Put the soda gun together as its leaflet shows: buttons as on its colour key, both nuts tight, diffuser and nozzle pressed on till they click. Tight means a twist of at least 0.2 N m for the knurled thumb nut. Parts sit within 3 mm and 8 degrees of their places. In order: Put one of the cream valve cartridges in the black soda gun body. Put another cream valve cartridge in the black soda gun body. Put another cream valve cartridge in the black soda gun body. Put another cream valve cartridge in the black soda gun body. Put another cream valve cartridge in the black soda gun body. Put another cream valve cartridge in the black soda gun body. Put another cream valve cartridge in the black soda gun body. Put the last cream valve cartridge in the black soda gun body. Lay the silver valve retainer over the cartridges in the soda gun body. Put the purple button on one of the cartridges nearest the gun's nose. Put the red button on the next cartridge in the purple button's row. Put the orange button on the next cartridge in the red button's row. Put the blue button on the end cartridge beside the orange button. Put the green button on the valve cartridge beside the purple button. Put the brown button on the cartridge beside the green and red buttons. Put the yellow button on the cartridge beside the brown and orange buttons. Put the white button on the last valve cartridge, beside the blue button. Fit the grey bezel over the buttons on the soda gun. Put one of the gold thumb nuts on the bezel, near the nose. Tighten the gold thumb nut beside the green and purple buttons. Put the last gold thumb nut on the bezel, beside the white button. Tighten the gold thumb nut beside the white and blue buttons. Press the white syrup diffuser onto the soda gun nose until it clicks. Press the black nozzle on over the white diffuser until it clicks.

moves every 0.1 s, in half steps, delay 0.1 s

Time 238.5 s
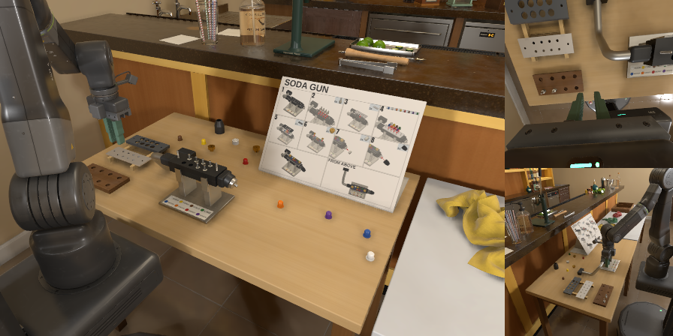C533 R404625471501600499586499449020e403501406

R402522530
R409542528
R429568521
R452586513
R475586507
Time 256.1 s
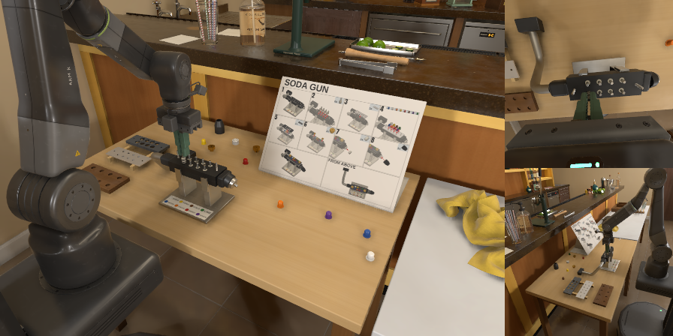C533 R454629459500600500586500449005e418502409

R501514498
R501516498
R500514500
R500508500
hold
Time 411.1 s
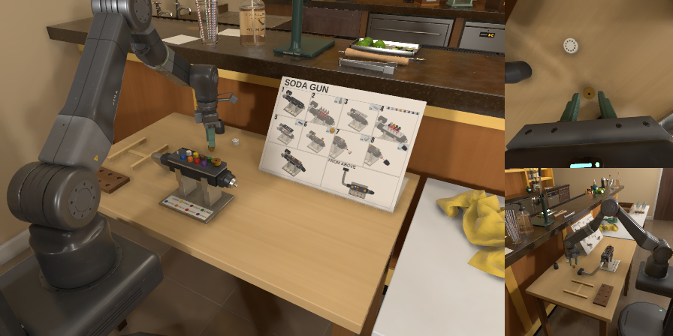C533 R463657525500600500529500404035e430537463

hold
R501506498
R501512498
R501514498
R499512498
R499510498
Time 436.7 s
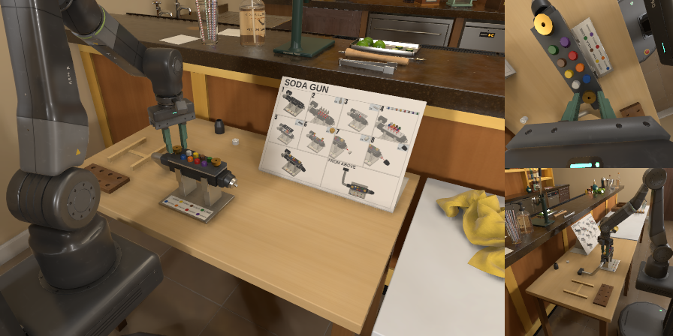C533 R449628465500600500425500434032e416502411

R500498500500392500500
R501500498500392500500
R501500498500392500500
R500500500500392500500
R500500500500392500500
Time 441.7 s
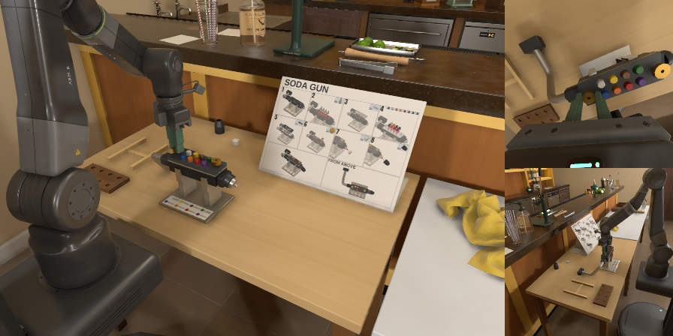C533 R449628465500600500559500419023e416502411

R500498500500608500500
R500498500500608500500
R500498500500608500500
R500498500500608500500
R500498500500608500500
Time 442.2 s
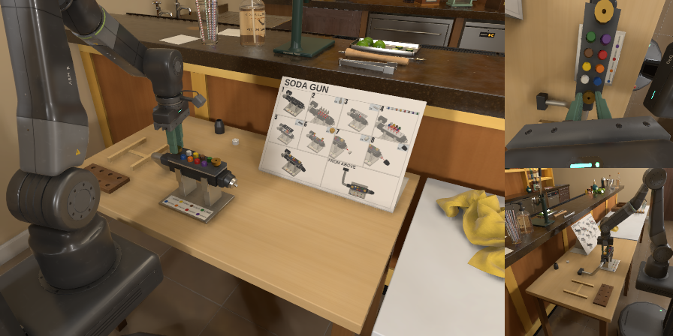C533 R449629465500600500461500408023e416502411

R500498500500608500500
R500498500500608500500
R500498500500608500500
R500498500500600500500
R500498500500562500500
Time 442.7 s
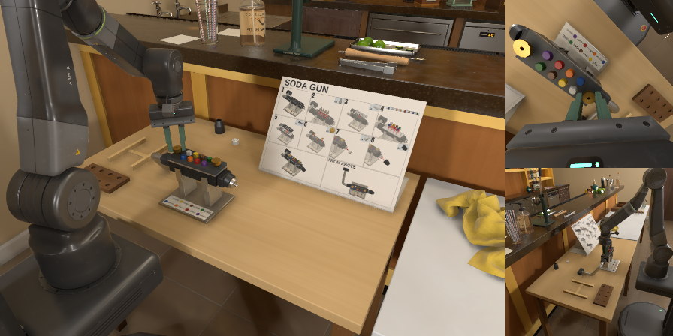C533 R449629465500600500401500485023e416502411

R500498500500522500500
hold
hold
R500498500500500500510
R500498500500500500509
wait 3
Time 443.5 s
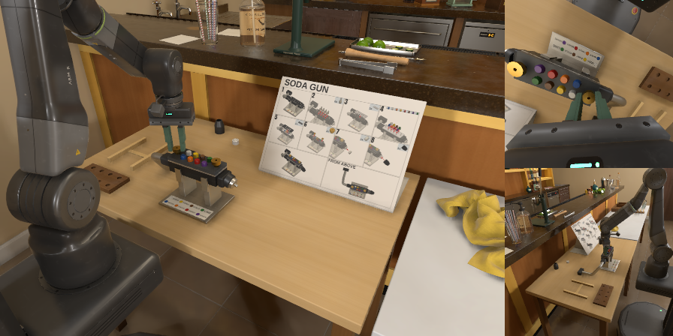C533 R449629465500600500400500504023e416502411

R499500498
R499500498500492500500
R499500498500454500500
R501500498500414500500
R501500498500396500500
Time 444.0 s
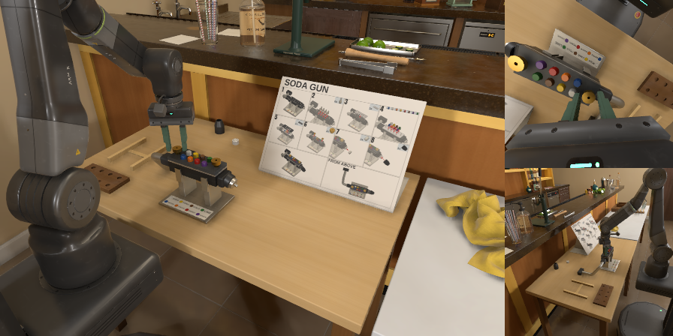C533 R449628465500600500401500488032e416502410

R501498498500392500500
R498498499500392500500
R500500500500392500500
R501500498500392500500
R501500498500392500500
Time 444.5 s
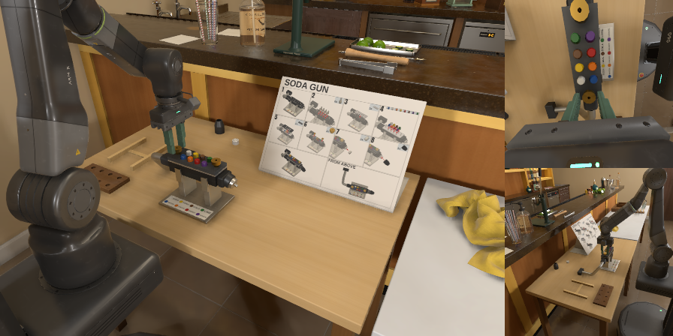C533 R449629465500600500457500410032e416502411

R499500498500392500500
R498500499500392500500
R500498500500392500500
R501498498500394500500
R501500498500394500500
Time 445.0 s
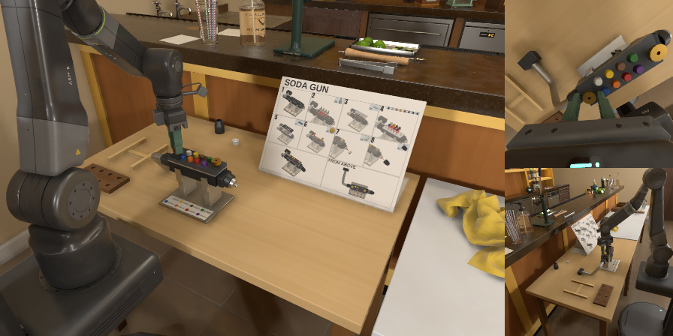C533 R449629465500600500556500417032e416502411

R500500500500392500500
R500498500500392500500
R499498498500392500500
R499500498500392500500
R501500498500392500500
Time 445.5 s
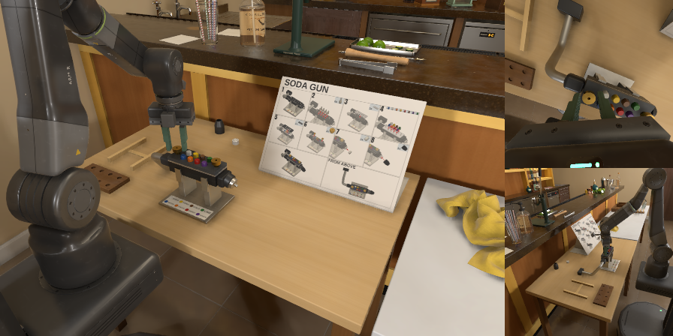C533 R449628465500600500600500504032e416502411

R500500500500392500500
R500498500502392501500
R501498498502392501500
R501500498501392498500
R500500500501392498500
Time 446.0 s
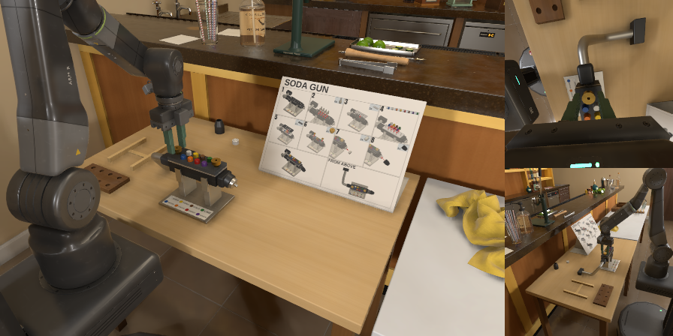C533 R449628465499600500548500588032e416502411

R498500499500392500500
R501498498500392500500
R501498498500394500500
R501500498500394500500
R500500500500400500500
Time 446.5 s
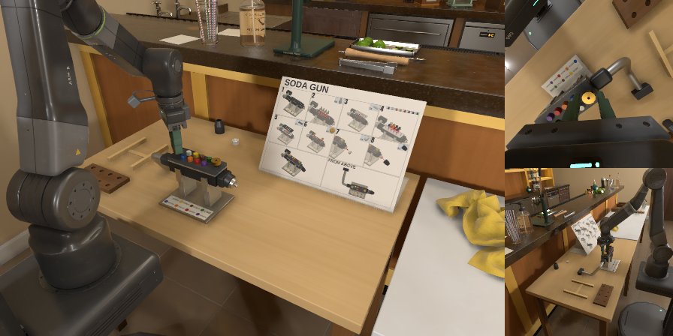C533 R449628465500600500450500586032e416502411

R498500499500438500500
R498498499500478500500
R501498498
hold
R501500498502500501468
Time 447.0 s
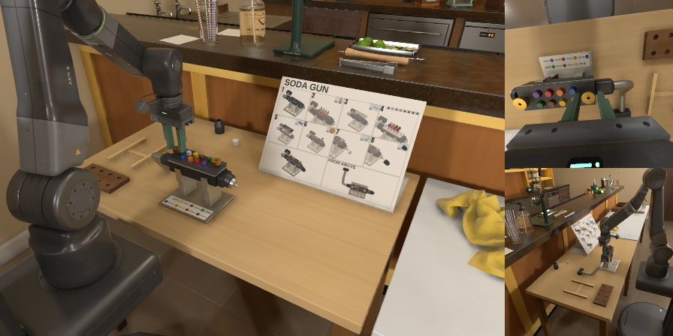C533 R449628465500600500415500553032e416502411

hold
hold
hold
hold
hold
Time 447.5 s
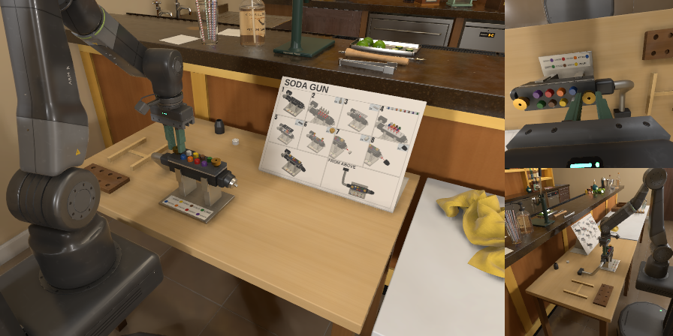C533 R449629465500600500415500552025e416502410

R500500500500508500500
R500500500500544500500
R500500500500582500500
R500500500500600500500
R500500500500602500500
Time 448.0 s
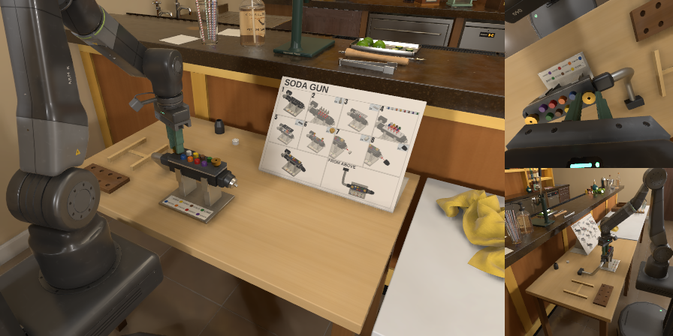C533 R449629465500600500444500583025e416502410

R500500500500602500500
R500498500500602500500
R500498500500602500500
R500498500500602500500
R500498500500602500500
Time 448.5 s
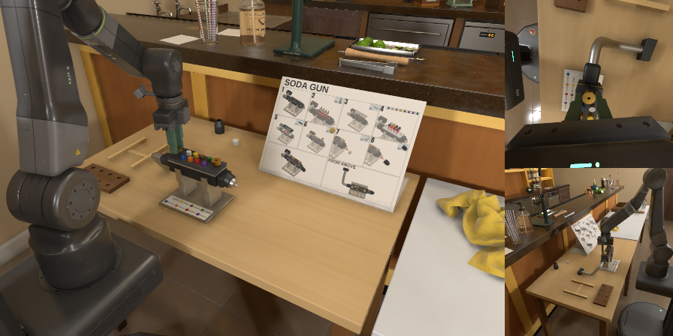C533 R449629465500600500537500593025e416502410

R500498500500602500500
R500498500500602500500
R500498500500602500500
R500498500500604500500
R500498500502604501500
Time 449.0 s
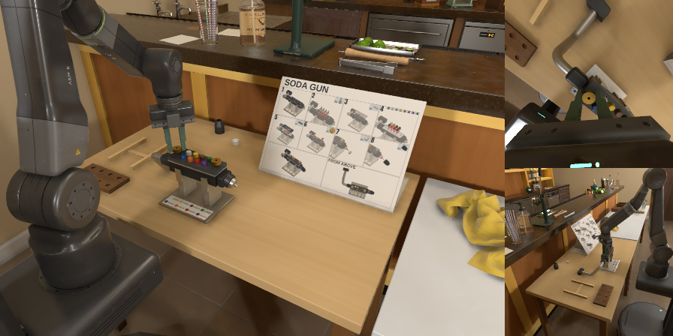C533 R449629465500600500598500521025e416502411

R500498500502602501500
R500498500500602500500
R500498500500602500500
R500498500502602501500
R500498500502602501500
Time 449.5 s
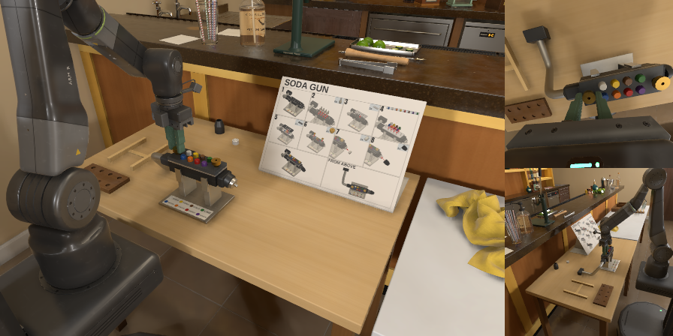C533 R449629465500600500572500431025e416502411

R500498500500602500500
R500498500500604500500
R500498500500604500500
R500498500500602500500
R500498500500602500500
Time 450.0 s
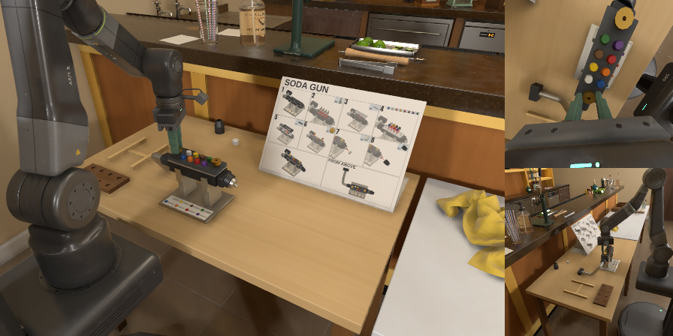C533 R449629465500600500483500401024e416502411

R500498500500602500500
R500498500502602501500
R500498500502604499500
R500498500501598498500
R500498500500562500500
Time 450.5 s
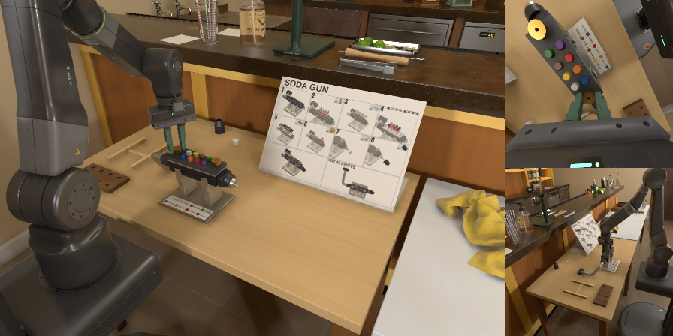C533 R449629465500600500410500457023e416502411

hold
hold
hold
R501498498500530500500
R501498498500554500500
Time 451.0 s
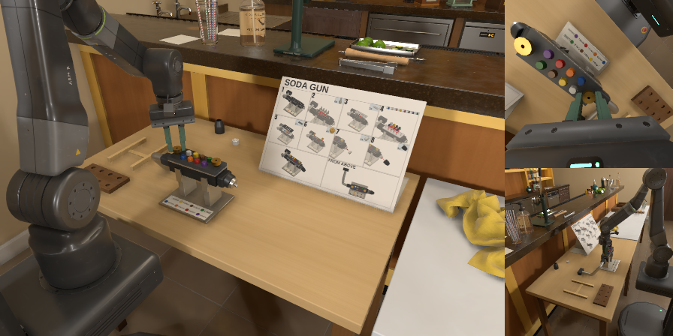C533 R449629465500600500403500475024e416502411

R501498498500540500500
hold
R500500500500504500500
hold
R500500500500502500510
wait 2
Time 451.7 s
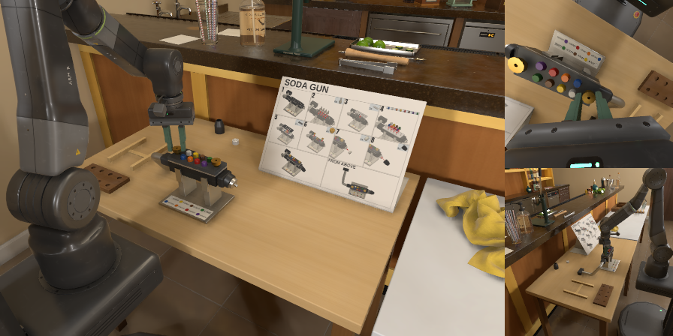C533 R449629465500600500400500498025e416502411

hold
hold
R499498498
R499498498500494500500
R501498498500460500500
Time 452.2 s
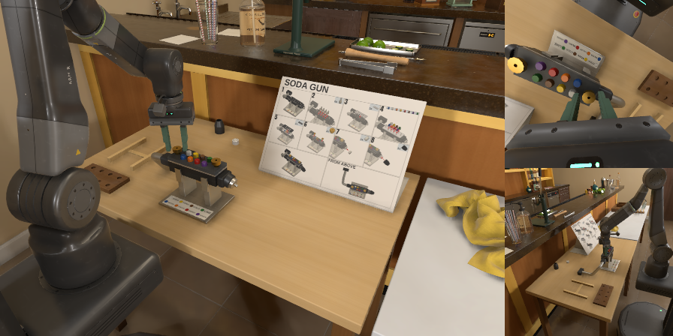C533 R449628465500600500400500498035e416502411

R501498498500424500500
R500496500500408500500
R498496499500404500500
R499496498500404500500
R501498498500406500500
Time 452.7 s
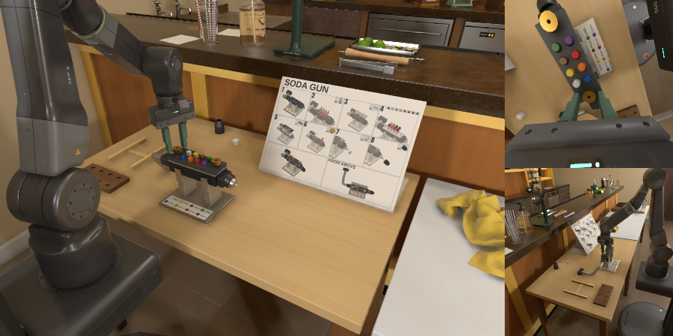C533 R448628465500600500428500430035e416502410

R501498498500406500500
R500496500500404500500
R500496500500404500500
R500496500500406500500
R501498498500406500500
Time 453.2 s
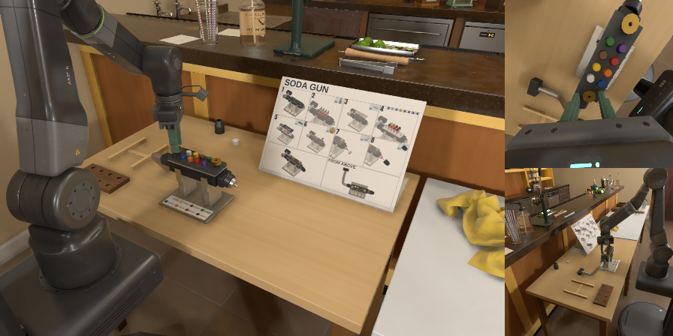C533 R449627465500600500511500401035e416502410

R501498498500404500500
R501496498500404500500
R498496499500404500500
R498496499500406500500
R500498500500412500500
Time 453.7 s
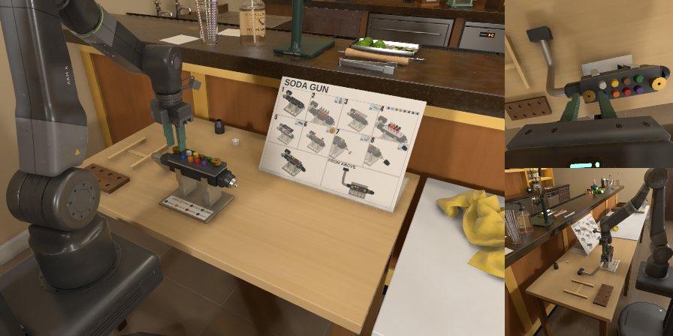C533 R448626465500600500585500448035e416502409

R501498498500444500500
hold
hold
hold
R504494507499490496500
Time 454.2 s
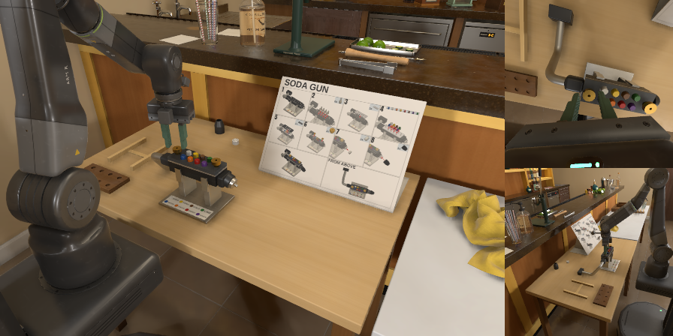C533 R449626465500600500598500479035e416501409

R510490517498478491500
R519496535499474487500
R527504551499472487500
R529510558498468487500
R529512558496468484500
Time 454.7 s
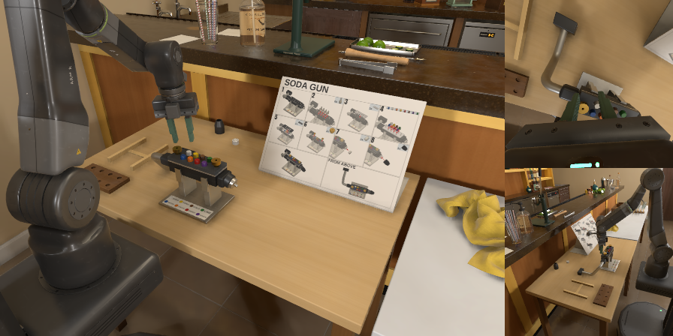C533 R453626474509600500600491500035e416503414

R528510556496468484500
R528510556496468486500
R528510556494468486500
R528512556494468486500
R528510554492468485500
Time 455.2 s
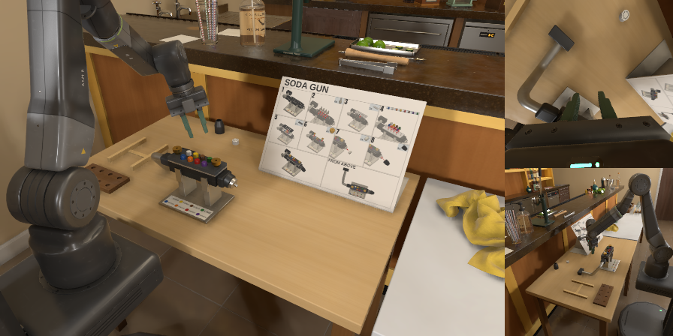C533 R461629490523597499592478531035e419508428

R530510554492468483500
R528510556492468485500
R528510556490468485500
R528508554490470485500
R528508554488470484500
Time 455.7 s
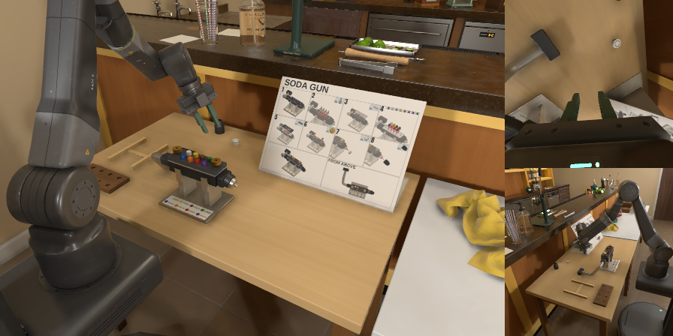C533 R469633506537593499575471560035e420516442

R528508556487470486500
R528510556487470486500
R528510554485470485500
R528510554485472485500
R526512553484472485500
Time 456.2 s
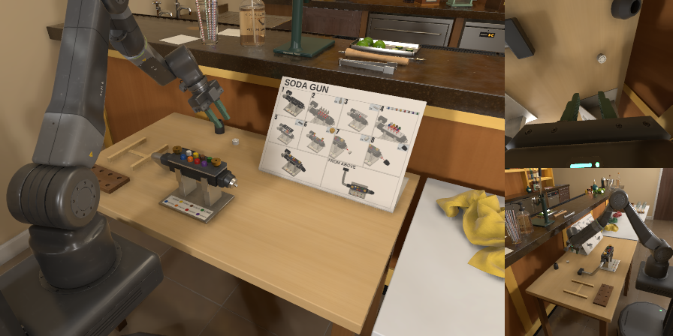C533 R477635521549587499550473582035e422526454

R524516546484472485500
R521520541484472485500
R519524535482472484500
R517532528482474484500
R514538523481474486500
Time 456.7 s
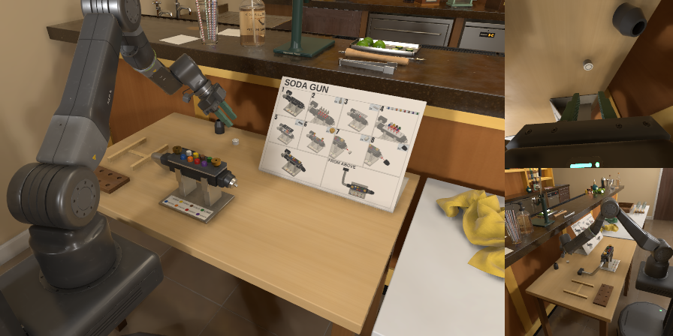C533 R483641534561579499523483596035e424537465

R512542516479474486500
R507544510481476486500
R505542505486484490500
R502532501490490493500
R501516498
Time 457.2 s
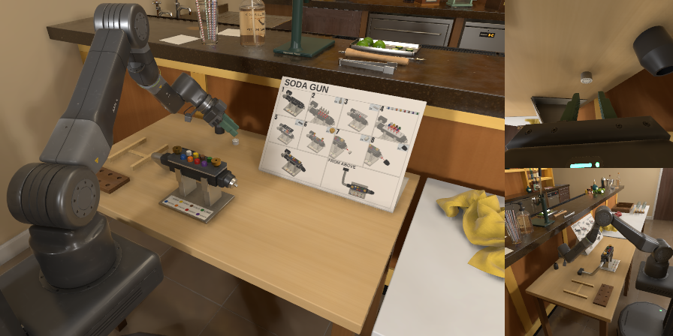C533 R486653537570571499503499600035e424549474

hold
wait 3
R501498496
hold
hold
hold
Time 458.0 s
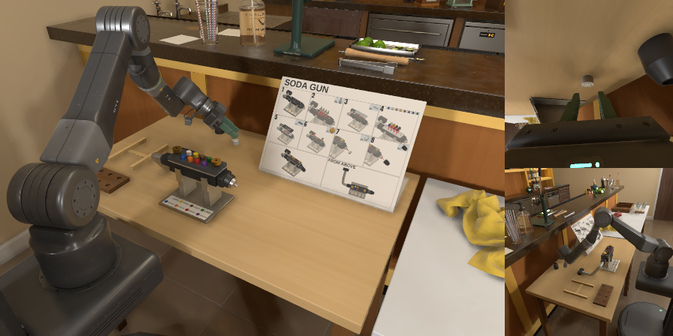C533 R486654537571571499502500600035e425550475

R501504496
R501512496
R501526496
R501534498
R501526498
R501510498
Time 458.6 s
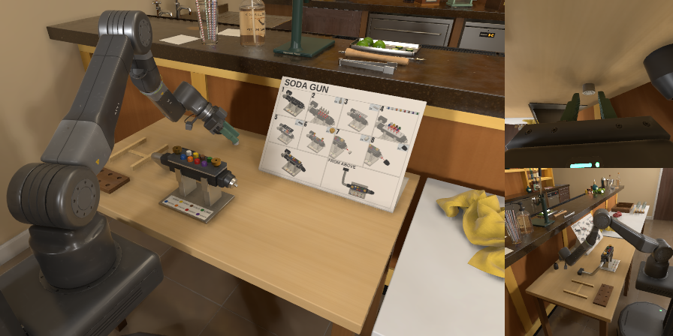C533 R486660537571571499502500600035e425554476

R499502498
hold
R501498498
hold
R501498498500500500466
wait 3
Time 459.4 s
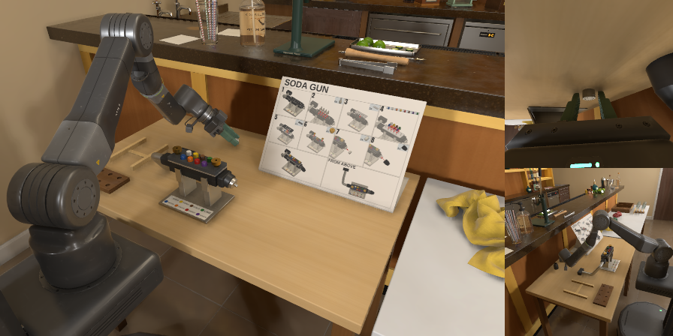C533 R486661537571571499502500600035e425555477

hold
hold
R501494498502500501500
R499478498505500505500
R499460496509500511500
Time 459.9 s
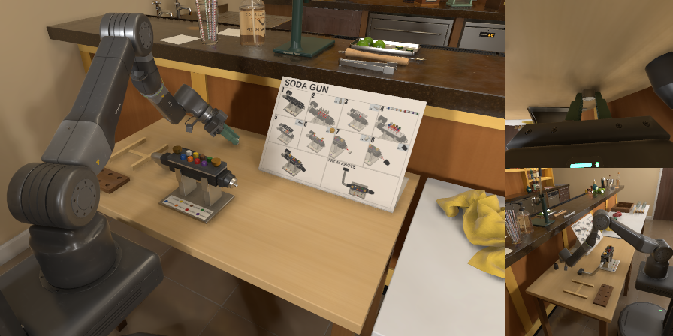C533 R486661537570571499502499600023e425554477

R500450485515500521500
R501448475519500528500
R505454462520502531500
R509466448520502531500
R510476434518502532500
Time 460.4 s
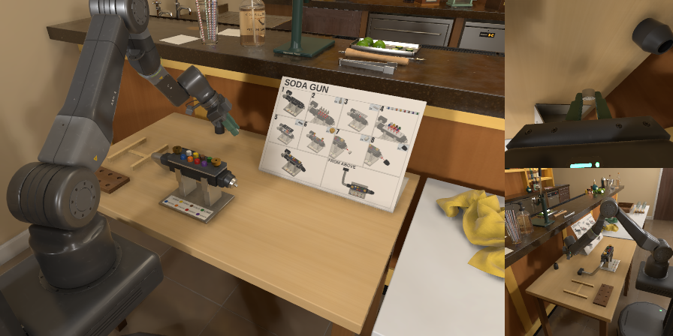C533 R486649531553584511504484599023e428538465

R511484426518502532500
R512488422517504534500
R512488420515504534500
R512490420513504533500
R512492420513504535500
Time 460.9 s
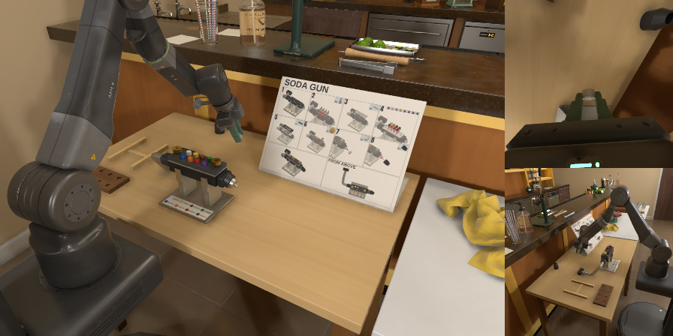C533 R490645510525593526514470594023e435523448

R512492420513504535500
R510492422513504535500
R510496422510502536500
R510498422510502538500
R510500422510502538500
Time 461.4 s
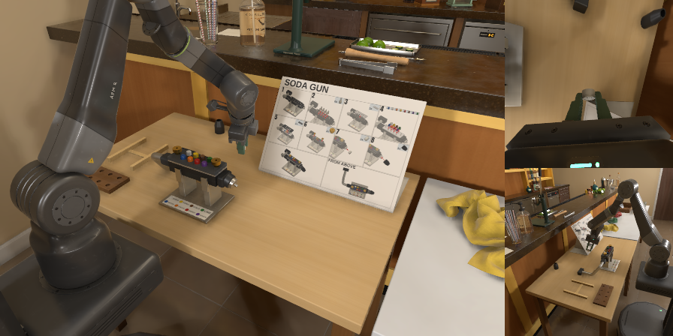C533 R493643489496593537528466590023e446517432

R510500422508502538500
R510504420506502537500
R510506420506502537500
R510508420506502537500
R510508420506502537500
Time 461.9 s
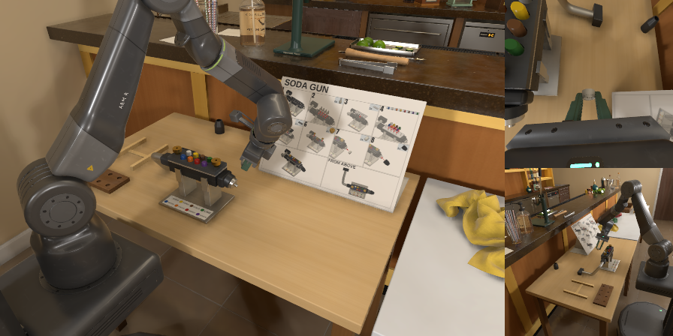C533 R496644467466583545542471586023e461520421

R510510420504500537500
R512512420504500537500
R510512420502500538500
R510510422502498538500
R503504432502498536500
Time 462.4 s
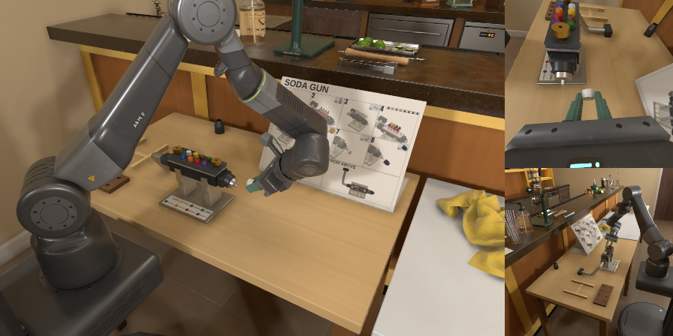C533 R500647445440564548551484585023e480531412

R492500448500498535500
R476490474499496533500
R464484496500496529500
R464484509499498516500
R474488511500498506500
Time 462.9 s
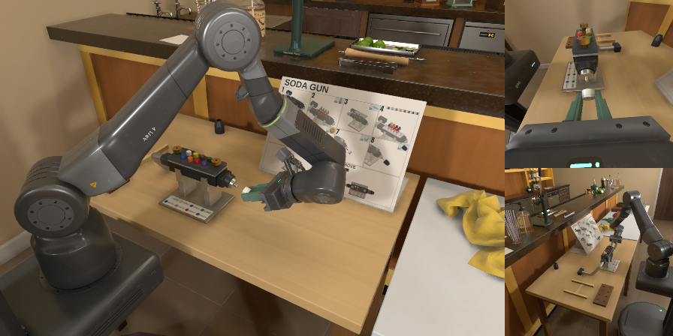C533 R495646437423543547551499586023e491540407

R486494506
hold
hold
R498498499
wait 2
R496498501
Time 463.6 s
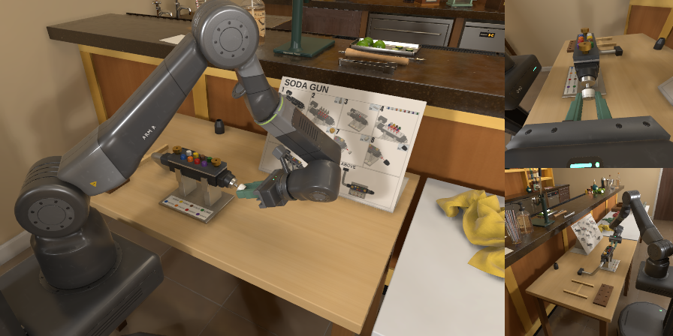C533 R493645438422542546551500586023e490540409

hold
R496500501
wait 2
R498498499
hold
R496496501
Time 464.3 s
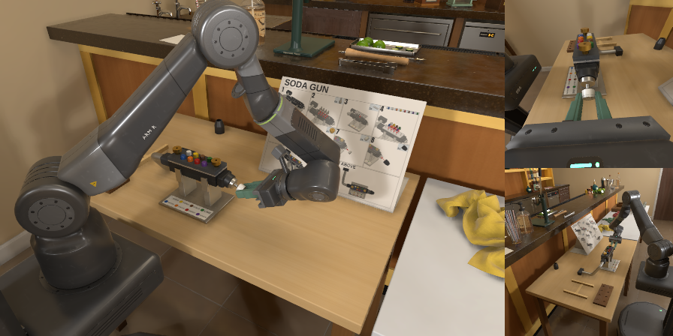C533 R493645439422542546551500586023e490539409

R491496502
R488496505
R490496505
R493496502
hold
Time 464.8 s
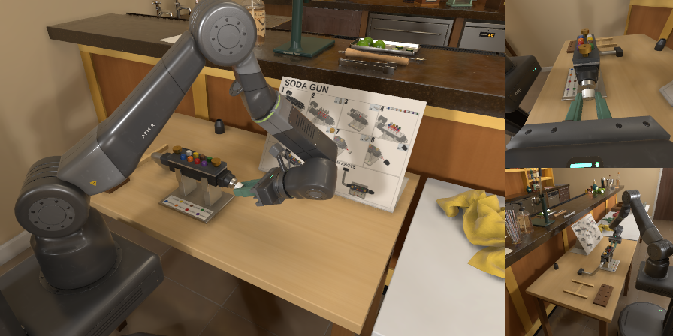C533 R491644439422542546551500586023e489539409

hold
R493496502
R488494505
R486494506
R486494506
R483492508
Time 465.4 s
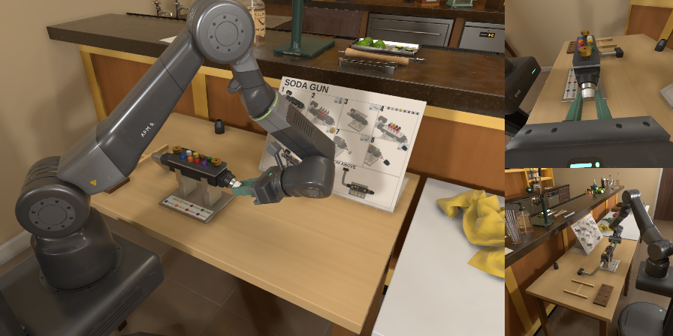C533 R490644440422543546551500586023e488537410

R481492509
R481492509
R483492508
R488494505
R496498501
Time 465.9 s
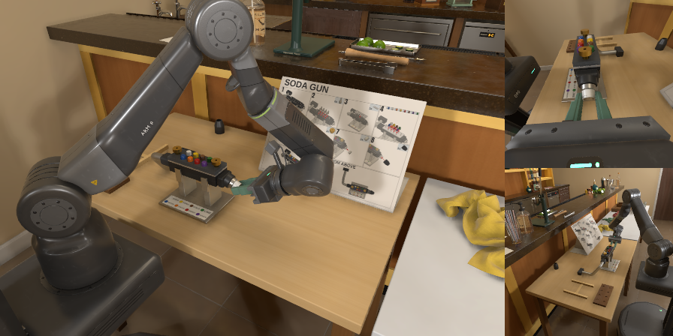C533 R490644440423544546551500586023e487536410

R501500498
R503502497
hold
hold
R502502499500500500527
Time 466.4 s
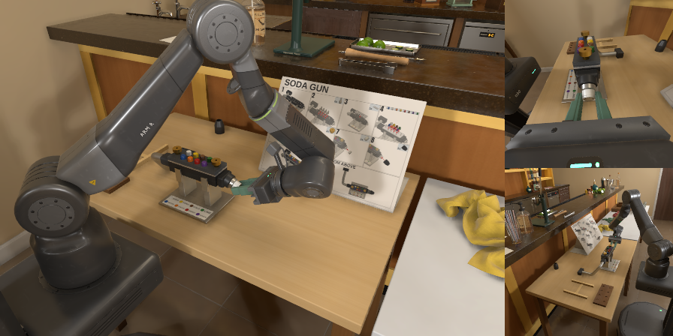C533 R490644440422542546551500586023e488538410

hold
hold
hold
hold
hold
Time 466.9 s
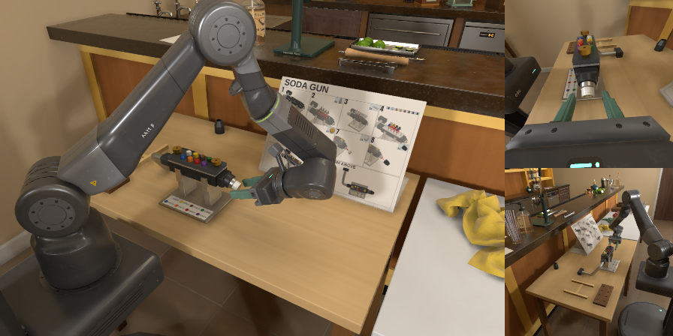C533 R491644440422542546551500586050e489538410

R504500495
R516506486
R533514480499500496500
R544520477499502487500
R546518484500502477500
